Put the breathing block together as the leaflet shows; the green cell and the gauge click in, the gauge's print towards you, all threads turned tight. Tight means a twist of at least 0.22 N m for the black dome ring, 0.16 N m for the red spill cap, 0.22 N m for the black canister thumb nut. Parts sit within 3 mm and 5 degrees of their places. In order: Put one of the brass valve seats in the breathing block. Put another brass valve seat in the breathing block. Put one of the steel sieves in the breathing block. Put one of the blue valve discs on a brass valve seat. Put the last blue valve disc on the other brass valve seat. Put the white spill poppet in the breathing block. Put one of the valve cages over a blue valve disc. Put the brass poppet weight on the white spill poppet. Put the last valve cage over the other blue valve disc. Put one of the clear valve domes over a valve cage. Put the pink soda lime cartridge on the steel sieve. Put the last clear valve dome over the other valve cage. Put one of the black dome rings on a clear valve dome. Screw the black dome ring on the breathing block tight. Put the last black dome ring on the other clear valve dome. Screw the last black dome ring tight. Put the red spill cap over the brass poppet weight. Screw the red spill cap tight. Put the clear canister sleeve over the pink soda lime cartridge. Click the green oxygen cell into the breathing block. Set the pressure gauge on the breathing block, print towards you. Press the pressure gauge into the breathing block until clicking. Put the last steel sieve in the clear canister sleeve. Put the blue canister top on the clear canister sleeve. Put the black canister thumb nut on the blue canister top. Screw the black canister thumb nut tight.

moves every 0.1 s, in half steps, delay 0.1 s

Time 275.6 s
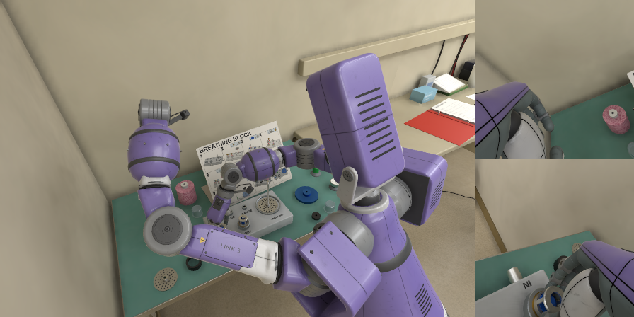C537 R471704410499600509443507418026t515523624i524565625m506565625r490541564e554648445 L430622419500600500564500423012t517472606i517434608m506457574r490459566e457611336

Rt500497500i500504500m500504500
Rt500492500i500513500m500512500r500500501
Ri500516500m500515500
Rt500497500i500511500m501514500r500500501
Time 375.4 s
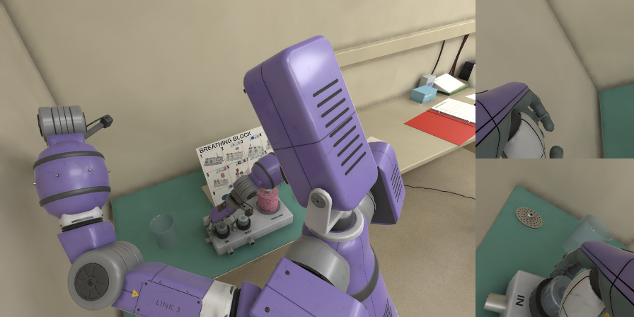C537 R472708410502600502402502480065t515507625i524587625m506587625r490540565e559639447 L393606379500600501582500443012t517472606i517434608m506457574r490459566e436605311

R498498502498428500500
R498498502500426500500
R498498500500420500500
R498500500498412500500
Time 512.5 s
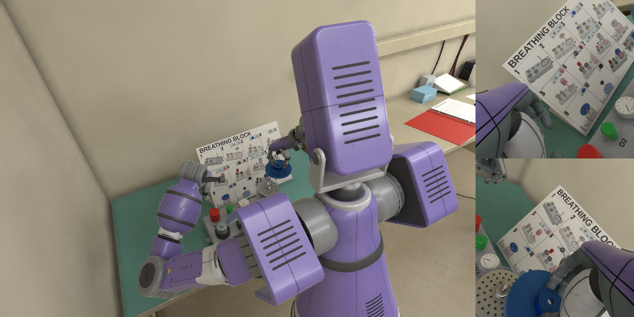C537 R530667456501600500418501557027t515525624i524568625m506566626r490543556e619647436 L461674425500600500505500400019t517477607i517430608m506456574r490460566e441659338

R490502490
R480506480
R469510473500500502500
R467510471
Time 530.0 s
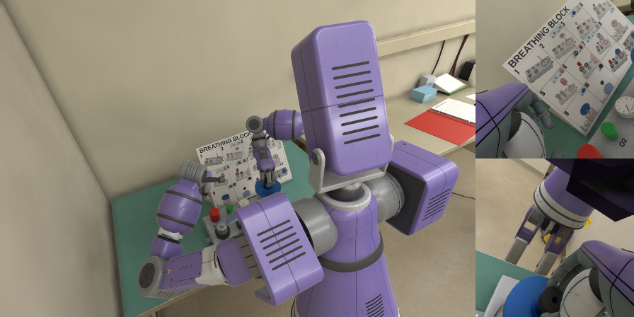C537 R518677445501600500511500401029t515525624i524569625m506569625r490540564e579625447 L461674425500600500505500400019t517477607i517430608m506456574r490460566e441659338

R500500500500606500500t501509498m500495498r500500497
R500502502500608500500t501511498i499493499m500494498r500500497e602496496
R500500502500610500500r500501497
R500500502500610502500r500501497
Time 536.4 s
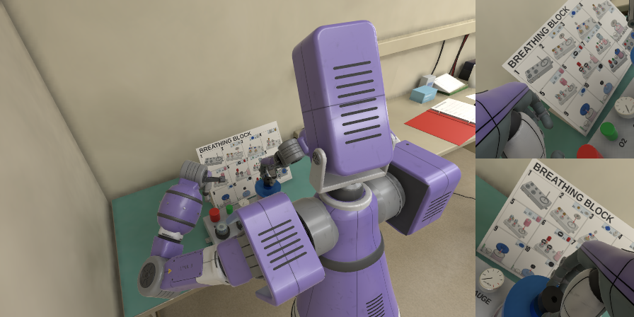C537 R519678445498600499462500593028t513526624i524569625m506568625r490543556e600620447 L462674425500600500505500400019t517477607i517430608m506456574r490460566e441659338

R496500500500546498500t500501500i500501500m500501500
Rt501499500
R500500502500498498500t502499500i500502500m500502500
R500502502500468498500t502498500i500503500m500502500e528488501
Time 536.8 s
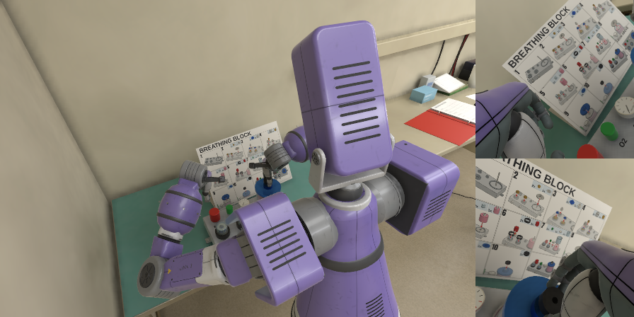C537 R518678445497600500500500600031t511524624i524570625m506570625r490543556e589622448 L461674425500600500505500400019t517477607i517430608m506456574r490460566e441659338

R500502500500428498500t501498500i500504500m500503500
R502500500498400500500t502495500i500504500m500504500r500498504
R504500500500388500500r500499505e606480486
R504500502500392500500t501497500r500499505
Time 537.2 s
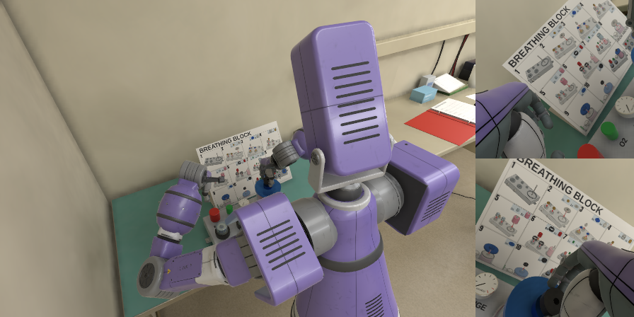C537 R518678445499600499459501591038t513521624i524574625m506573625r490542557e600620448 L461674425500600500505500400019t517477607i517430608m506456574r490460566e441659338

R502500500498392500500t501499500r500499506
R500500500498400500500r500499505e544470489
R500498502498410502500
R500498504498418502500
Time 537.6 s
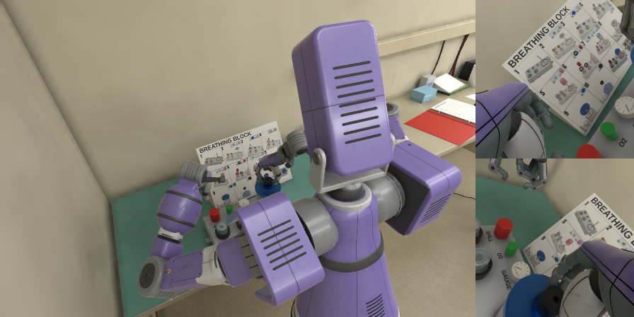C537 R519678445501600498408501539042t515518624i524575625m506575625r490540564e614615445 L461674425500600500505500400019t517477607i517430608m506456574r490460566e441659338

R498498504498422502500r500500501
R498500504500420502500
R498500502500420502500e474550507
R498500500500408500500
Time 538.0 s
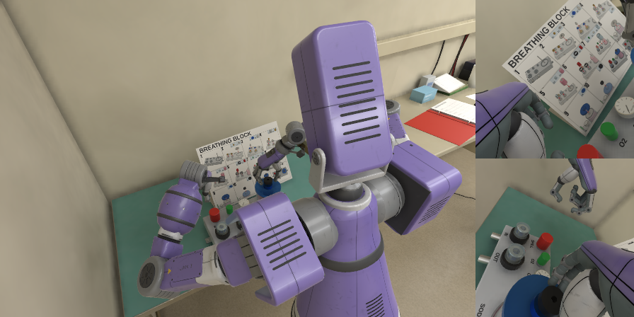C537 R519678446501600499401501483042t515518624i524575625m506575625r490540566e613615445 L461674425500600500505500400019t517477607i517430608m506456574r490460566e441659338

R500500498500398500500
R498500500500390500500
R498500500500388500500
R498500500500388500500e392502504
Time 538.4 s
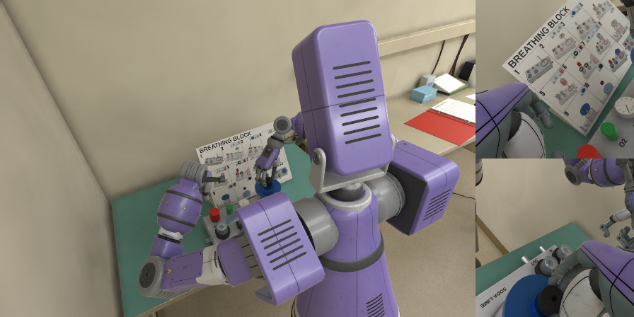C537 R519678446501600499435500424042t515518624i524575625m506575625r490540566e601623447 L461674425500600500505500400019t517477607i517430608m506456574r490460566e441659338

R498500498500390500500t500502500i500498500m500499500e392486500
R500500500502416498500t500505500i500495500m500496500
R500500502502452498500
R502500502502480498500t500504500i500495500m500496500
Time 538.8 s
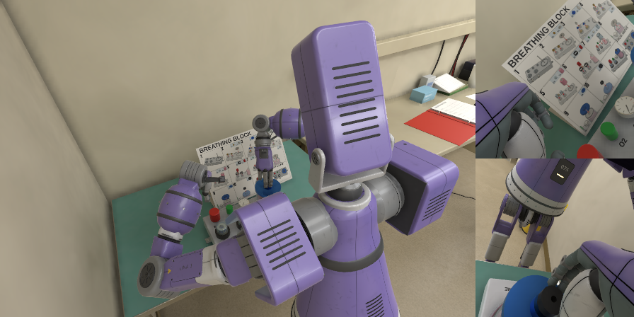C537 R518678445501600499500499400039t515520624i524573625m506574625r490540566e582623447 L461675425500600500505500400019t517477607i517430608m506456574r490460566e441660338

Rt500504500i500498500m500496500
Ri500501500m500496500
Rt500504500i500501500m500501500
R500500502502504500500t500503499i500497499m500499499
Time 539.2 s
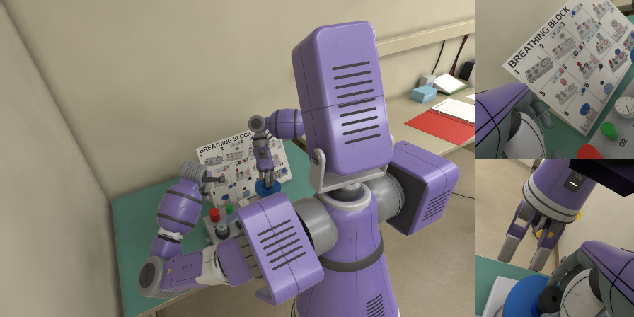C537 R518678445502600500509500400031t515524624i524571625m506570625r490540566e579623447 L461674425500600500505500400019t517477607i517430608m506456574r490460566e441659338

R500500502502540500500t500507499i499494499m500496499r500500497e536498503
R500500500500582500500t501507498m500494499
R502500502500610500500t501508498i499494499r500500497e604498504
R502502502500616502500t501509498r500500497
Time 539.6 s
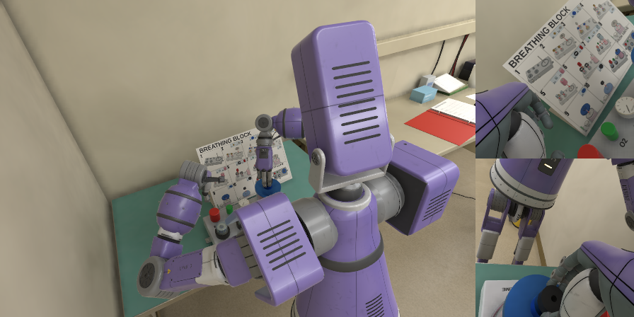C537 R518678445502600500472501404029t515525624i524570625m506569625r490540563e586623447 L461674425500600500505500400019t517477607i517430608m506456574r490460566e441659338

R502500502500614502500t502510498i499494499m500495498e608484492
R502500500500614502500t502511498m500494498r500500497
R502500500500606502500r500500497
R502500500500594502500
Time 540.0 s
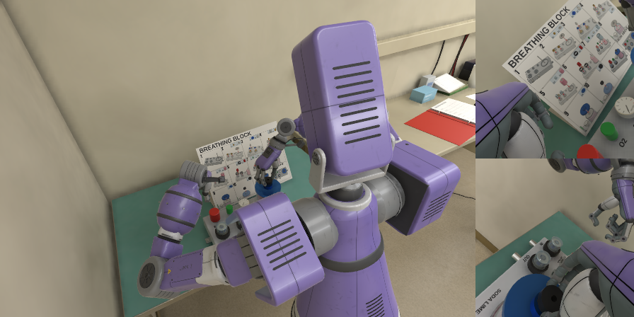C537 R518678446502600499412501452028t515526624i524570625m506569625r490540560e607620447 L461674425500600500505500400019t517477607i517430608m506456574r490460566e441659338

R500500500500586500500r500501497e536464491
R500500498498580500500
R500500498498580502500e512494496
R500502498500582502500r500501499
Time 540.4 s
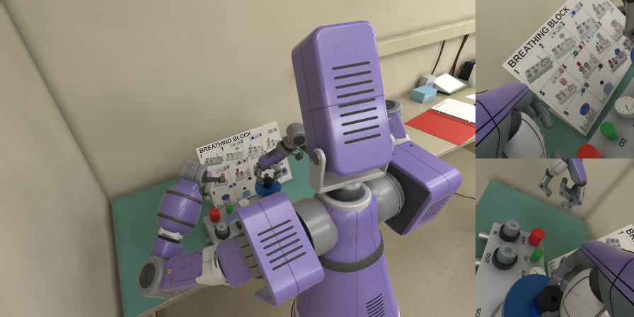C537 R519678445501600498400501509028t515526624i524570625m506568625r490541557e615614445 L461674425500600500505500400019t517477607i517430608m506456574r490460566e441660338

R500502498500590500500
R498500500500598500500
R498500500500608500500e432518517
R498500500500612500500
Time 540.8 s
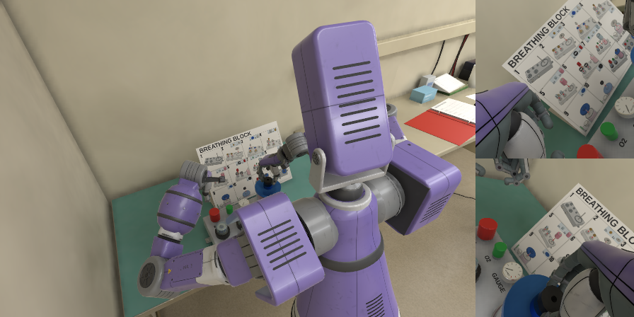C537 R519678445499600498426501568028t514525624i523569625m506568625r490542556e612617445 L461674425500600500505500400019t517477607i517430608m506456574r490460566e441659338

R498500500502614498500e392516514
R496500500502608498500t502509498i500496499m500497499r500501500
R496500500502576498500t501503500i500499500m500499500r500501500
R498500500500538498500t501500500i500501500m500501500r500499500
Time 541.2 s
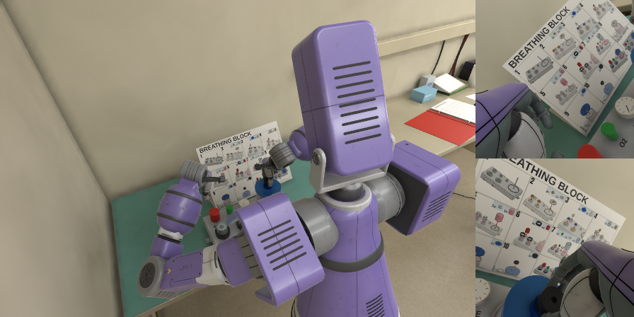C537 R518678445498600500492500600029t513525624i524569625m506568625r490543556e594620448 L461674425500600500505500400019t517477607i517430608m506456574r490460566e441659338

R500500500500508498500t502499500i500502500m500501500r500499500
R500502500500490498500t502499500i500503500m500502500
R498502500500452498500t502498500i500503500m500503500e544484501
R500500502500414500500t501495500i500505500m500505500r500500502
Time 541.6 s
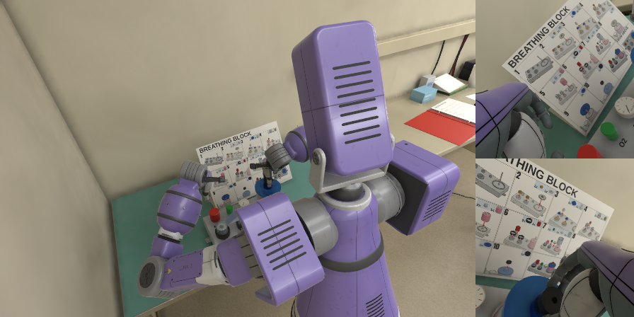C537 R518678445498600500494500600033t514522625i524571625m506570625r490542556e590622448 L461674425500600500505500400019t517477607i517430608m506456574r490460566e441659338

R504500502500394500500r500499505
R504502500498388500500i500502500m500503500r500499505e602482486
R502500500498390500500r500499506
R500498500498394500500r500499505e558470487
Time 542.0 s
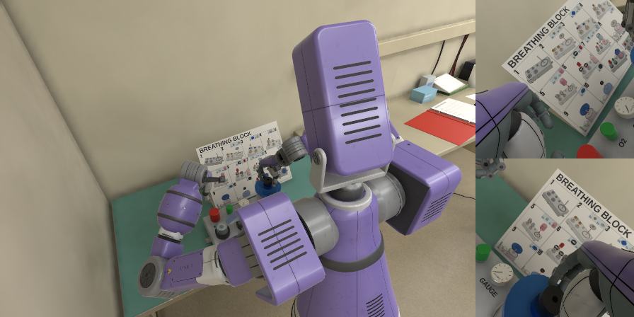C537 R519678445499600499429501571042t514518625i524575625m506575625r490541561e607618446 L462674425500600500505500400019t517477607i517430608m506456574r490460566e441659338

R500498502500402502500
R500498504500414502500r500500502
R500498504500422502500
R498500502498424500500
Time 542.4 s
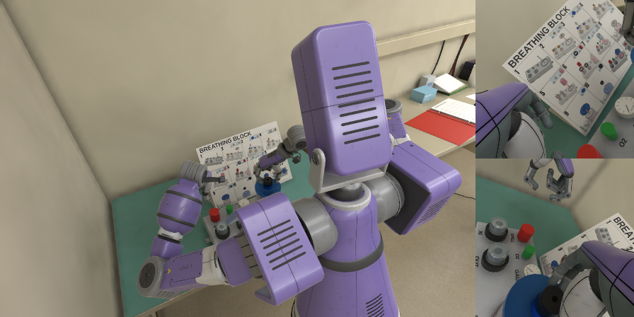C537 R519678445501600499401501512043t514518625i524575625m506575625r490540565e615613445 L461674425500600500505500400019t517477607i517430608m506456574r490460566e441660338

R498500502498424500500e480538506
R498500502500418502500
R500500500500406502500
R500500500500392500500
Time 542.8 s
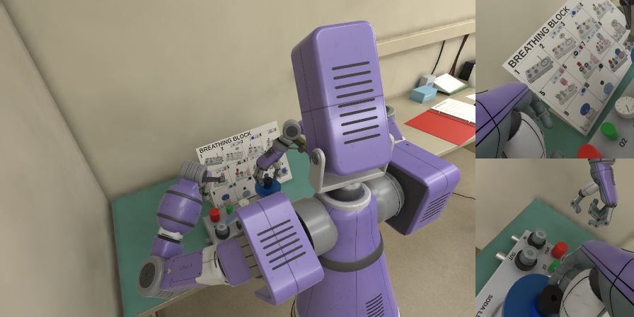C537 R519678446501600499409500458043t514518625i524575625m506575625r490540566e612619446 L461674425500600500505500400019t517477607i517430608m506456574r490460566e441660338

R498500498500388500500
R496500498500388500500
R498500500500390500500e392498502
R500500500500398498500t501505500i500496500m500496500e398484496
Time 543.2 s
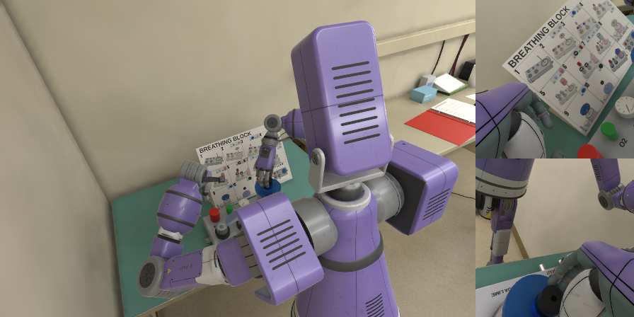C537 R518678445501600499465500406043t514518625i524575625m506575625r490540566e594624448 L461674425500600500505500400019t517477607i517430608m506456574r490460566e441660338

R500500500502430498500t501506500i500495500m500495500
R500500500502460498500i500495500m500495500
Rt500505500i500495500m500495500
Rt500504500i500495500m500495500
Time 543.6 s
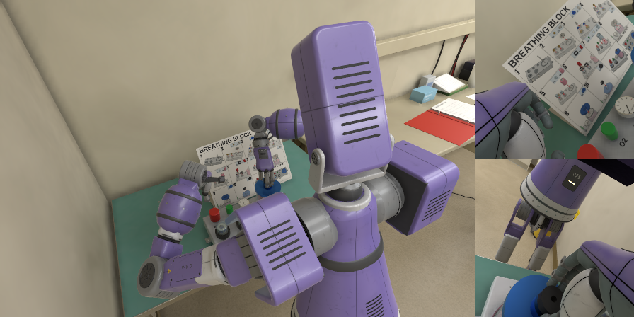C537 R518678445502600500509499400032t515523625i524571625m506570625r490540566e580622447 L461674425500600500505500400019t517477607i517430608m506456574r490460566e441659338

R500500502502500500500t500501500i500499500m500499500
Rt500505499i499497499m500498499
R500502502500512500500t501510497i499495498m500496498r500500497
R500502502500554500500t501512497i499493498m500494498e548498505
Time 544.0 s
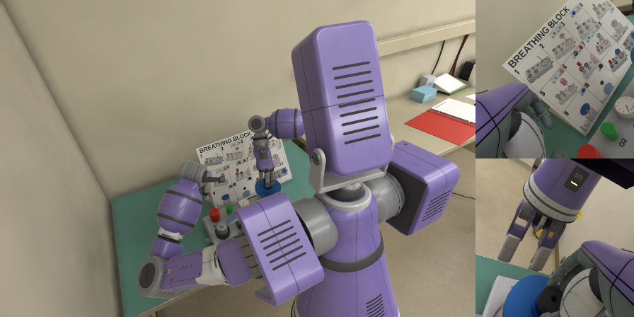C537 R518678445502600500509500400030t515525625i524570626m506569625r490540566e579622447 L461674425500600500505500400019t517477607i517430608m506456574r490460566e441659338

R502500502500592500500r500500497
R502500502500610500500t501512497i499492498m499493498r500500497
R502500502500612500500i499492499e608492498
R502500502500614500500r500500497
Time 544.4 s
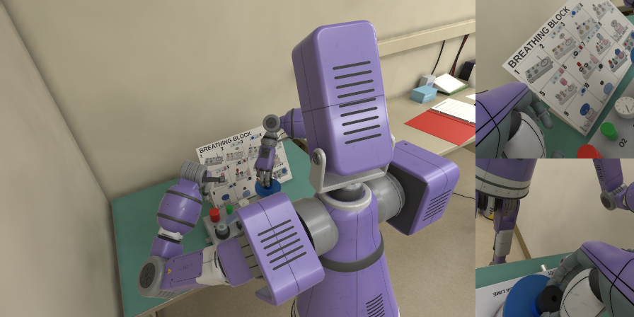C537 R518678445502600499449501414028t515526624i524569625m506569625r490541561e593622448 L461674425500600500505500400019t517477607i517430608m506456574r490460566e441659338

R500500502500612502500r500501497
R500500502500600502500e568460485
R500500502500588500500
R500500502500580500500m500495498r500501498
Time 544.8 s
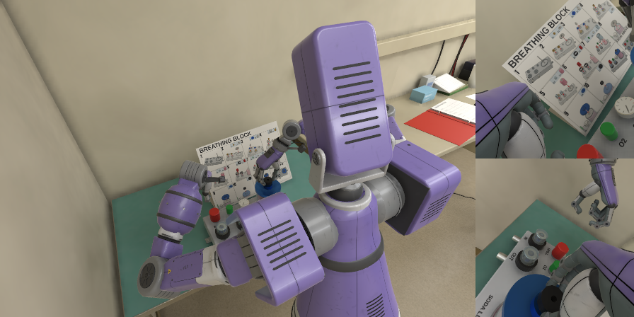C537 R519678445501600498404501471028t515525624i524569626m506568625r490541558e611617446 L461674425500600500505500400019t517477607i517430608m506456574r490460566e441659338

R500502500500576500500e514460494
R502500500500572500500
R500500500500574500500
R500502500500582500500
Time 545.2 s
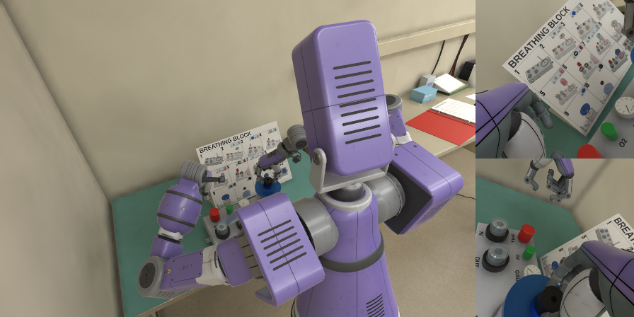C537 R519678445500600498403501524028t515525624i524569626m506568625r490542556e614609444 L461674425500600500505500400019t517477607i517430608m506456574r490460566e441659338

R500500500502590500500e466514511
R500500500502600500500
R498500502500608500500e416512518
R498500502500612500500
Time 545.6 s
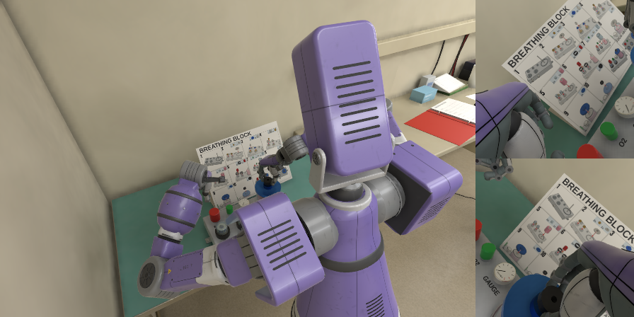C537 R519678445499600499438500578028t515525624i524569626m506568625r490542556e608612446 L461674425500600500505500400019t517477607i517430608m506456574r490460566e441659338

R498500502500612500500t502511498i499494499m500496499r500501499e390514508
R498500500502582500500t501505500i500498500m500499500r500501500
R498500500502542498500t500501500i500501500m500501500r500499500
R500500502500512498500t501500500i500502500m500502500r500499501
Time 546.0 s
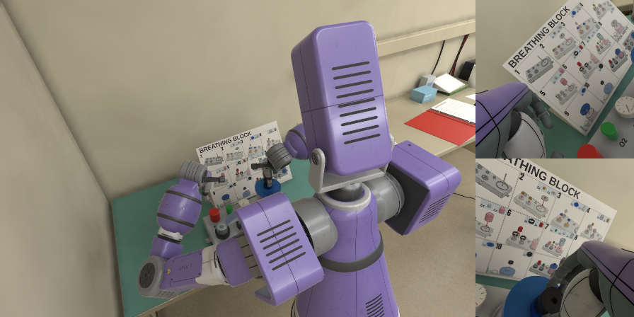C537 R518678445498600500498500600030t513523625i524568626m506568625r490543556e590615448 L461674425500600500505500400019t517477607i517430608m506456574r490460566e441659338

R500502500498494498500t502499500i500503500m500502500
R500502502498460500500t502499500i500503500m500503500
R500502502500422500500t501496500i500505500m500505500e576484498
R502500500500396500500t501495500i500505500r500499504
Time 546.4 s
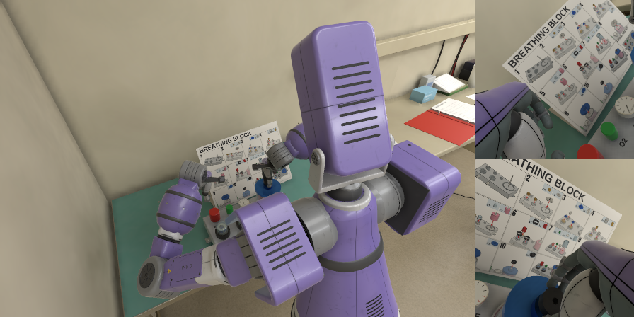C537 R518678445498600499482500598035t514521625i524572626m506571625r490542557e591615448 L461674425500600500505500400019t517477607i517430608m506456574r490460566e441659338

R502498500500388500500r500498506
R502498500498388500500t501499500i500501500r500498506e592484482
R502500500498394500500r500499505e562470483
R500500500498402502500m500501501
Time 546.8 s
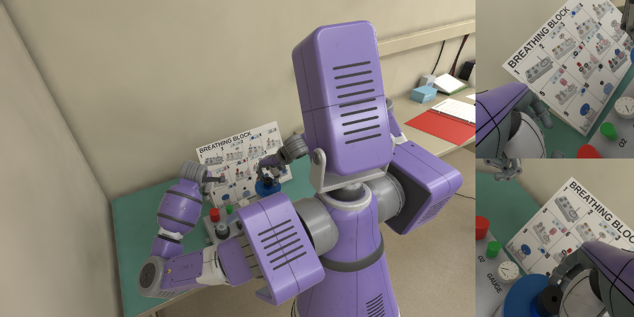C537 R519678445501600499420501560042t515518625i524576626m506575625r490540563e609612446 L461674425500600500505500400019t517477607i517430608m506456574r490460566e441659338

R500500502498416504500e516470494
R500498504498428502500m500501500r500500501
R498498504500430502500
R496496502500430502500e494542504
